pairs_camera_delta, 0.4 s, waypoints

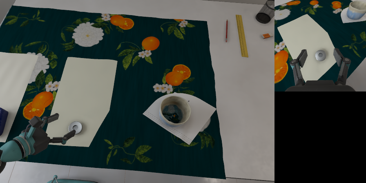R -260 119 644, 51 -27 82, 76 59 -27, 80. Camera 736, 3 -45 -89

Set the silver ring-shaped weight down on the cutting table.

position x=-6 y=-14 z=-47 rotation rx=-0.1 ry=+0.1 rz=+0.1
